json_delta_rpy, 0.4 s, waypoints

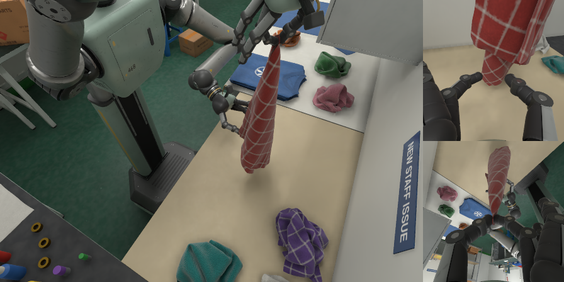R 587 -41 1349, -12 27 -96, -73 -68 -10, 0, tips 0 -9 143, 23 78 145, 0 6 144, -23 77 145. L 510 32 960, 89 -33 -33, -35 -94 0, 36, tips 0 28 145, 23 -102 130, 0 -26 146, -23 -101 130. Base. Camera 689 -464 1592, -32 49 -81, 87 49 -4

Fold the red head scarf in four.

{"right": {"position": {"x": -0.2, "y": -0.5, "z": 0.2}, "thumb": {"thumb_x": 0.0, "thumb_y": 18.4, "thumb_z": -10.0}, "index": {"index_x": 0.0, "index_y": 0.3, "index_z": -0.4}, "middle": {"middle_x": 0.0, "middle_y": -27.8, "middle_z": -17.3}, "ring": {"ring_x": 0.0, "ring_y": 0.1, "ring_z": -0.1}}, "left": {"position": {"x": 1.8, "y": -44.6, "z": -5.5}, "rotation": {"roll": -0.1, "pitch": -0.9, "yaw": 3.9}, "thumb": {"thumb_x": 0.0, "thumb_y": 0.2, "thumb_z": 0.0}, "index": {"index_x": 0.0, "index_y": -1.5, "index_z": -0.6}, "middle": {"middle_x": 0.0, "middle_y": -0.3, "middle_z": -0.1}, "ring": {"ring_x": 0.0, "ring_y": -2.0, "ring_z": -2.1}}, "base": {"forward": -0.1, "left": 0.0, "turn_left": 0.0}}
